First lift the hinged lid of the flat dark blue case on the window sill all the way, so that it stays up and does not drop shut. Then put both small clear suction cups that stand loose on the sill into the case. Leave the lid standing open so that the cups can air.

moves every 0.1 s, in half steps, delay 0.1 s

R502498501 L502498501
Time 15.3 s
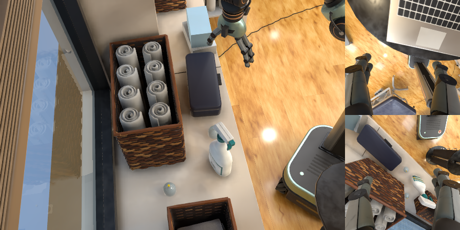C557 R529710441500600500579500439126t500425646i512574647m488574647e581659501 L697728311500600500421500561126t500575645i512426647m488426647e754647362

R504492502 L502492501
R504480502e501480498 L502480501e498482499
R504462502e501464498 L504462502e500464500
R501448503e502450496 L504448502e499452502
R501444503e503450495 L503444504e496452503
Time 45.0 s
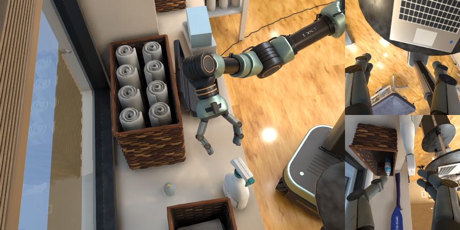C557 R516724366522568430596498528064t500458645i512540647m488540646e559725445 L698713311500600500421500561126t500575645i512426647m488426647e754632362

R454514498508542502500
R460518496508540502500
R463524493506540501500
R467530491506540501500
R471536486504540502500
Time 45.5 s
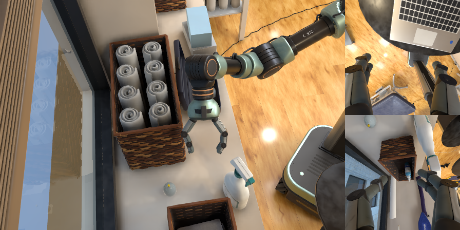C557 R504729364496573432600498493064t500458645i512540647m488540646e561729444 L698713311500600500421500561126t500575645i512426647m488426647e754632362

R474538485504540502500
R474544485504542502500
R475546488504542502500
R477550489502540501500
R477552491502542501500
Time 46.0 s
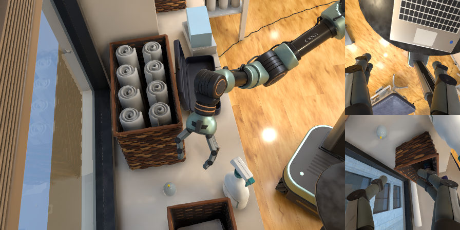C557 R496740361472575440591500458064t500458645i512540647m488540646e566735440 L698713311500600500421500561126t500575645i512426647m488426647e754632362

R476554495501542503500
R473552500498540504500
R473556505498540504500
R472560509496540503500
R469568514496542503500
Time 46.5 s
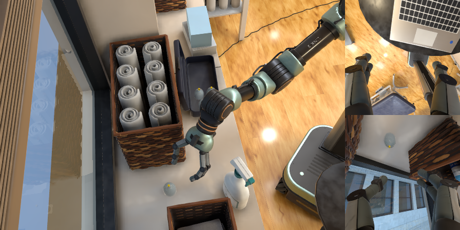C557 R488755360452575454570501429064t500458645i512540647m488540646e572742437 L698713311500600500421500561126t500575645i512426647m488426647e754632362

R468570516496540503500
R472572513496532503500
R477564511498524504500
R484550506
R491532500499504502500
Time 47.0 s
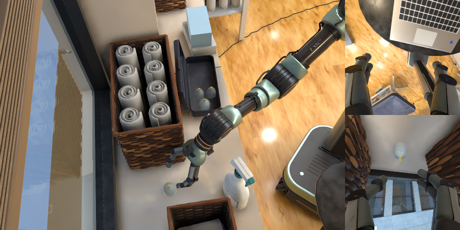C557 R480773363439572468547500412064t500458645i512540647m488540646e575744434 L698713310500600500421500561126t500575645i512426647m488426647e754632362

R497514501
hold
hold
hold
R505504503
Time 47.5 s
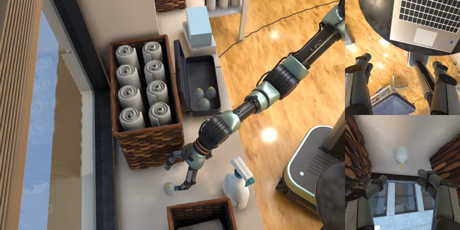C557 R480776363439572468547500412064t500458645i512540647m488540646e575744434 L698713311500600500421500561126t500575645i512426647m488426647e754632362

R507512503
R502528501
R495542497
R487552494
R484554492
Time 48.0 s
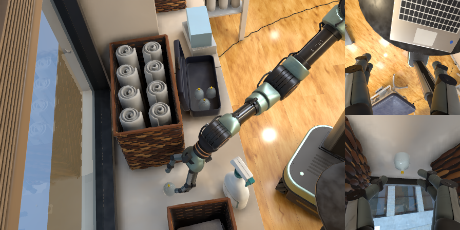C557 R479785362439572468547500412064t500458645i512540647m488540646e575744433 L698713311500600500421500561126t500575645i512426647m488426647e754632362

R485546495
R490534497500500500500
R496520500
R499508502
R501502503
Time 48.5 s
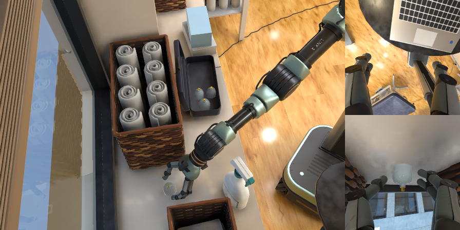C557 R476793361439572468547500412064t500458645i512540647m488540646e573737429 L698713310500600500421500561126t500575645i512426647m488426647e754632362

R501498503
hold
Rt500504500i500496500m500496500
Rt500512500i500488500m500488500
Rt500512500i500488500m500488500
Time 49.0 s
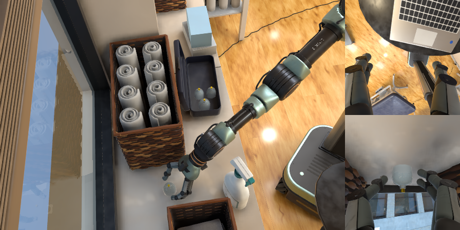C557 R476793361439572468547500412056t500463645i512536647m488536647e573736429 L698713310500600500421500561126t500575645i512426647m488426647e754632362

Rt500512500i500488500m500488500
Rt500512500i500488500m500488500
Rt500501500i500499500m500499500
Rt500504498i500496498m500499499
Rt500508497i500493497m500497498
Rt500510497i500491498m500494498
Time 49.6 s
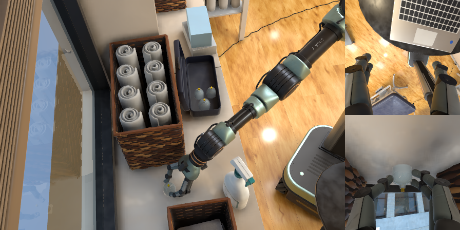C557 R476793361439572468547500412036t500473645i512527647m488525646e573736429 L698713311500600500421500561126t500575645i512426647m488426647e754632362

hold
Rt500510498i500490498m500494499
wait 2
R503496504
R503488504e499486497 L501490503e495490497
R503474504e497470496 L501474503e495476497
R503456504e499456497 L501456503e494460499
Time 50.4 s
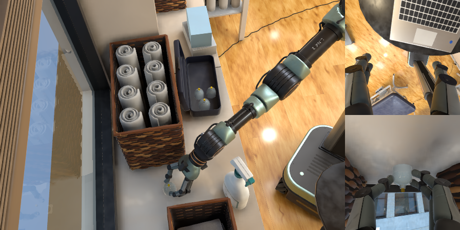C557 R476791361439572468547500412034t500474645i512527647m488523646e573735429 L697711310500600500421500561126t500575645i512426647m488426647e754630362

R503444504e498452499 L503446504e495452502
R503442504e500454500 L503444504e493452501
R503446504e499454497 L503450504e493454501
R503454504e499454497 L502456501e495456497
R503454504e499452497 L502456501e495456497
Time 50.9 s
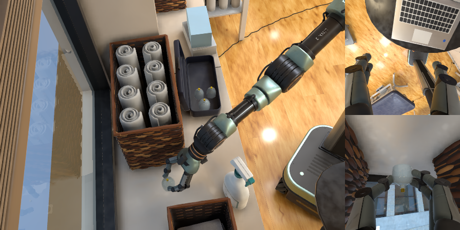C557 R476778361439572468547500412034t500474645i512527647m488523646e573724429 L698698311500600500421500561126t500575645i512426647m488426647e754618363

R503456504e500450496 L502458501e495456497
R504460502e498446495 L503460504e496456494
R503474504e497450492 L503474504e497466492
hold
hold
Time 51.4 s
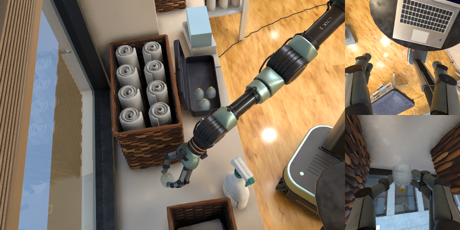C557 R476771361439572468547500412034t500474645i512527647m488523646e573714429 L698691311500600500421500561126t500575645i512426647m488426647e755609362

R504498502
hold
hold
R507496503498502499500
R515498505496504498500
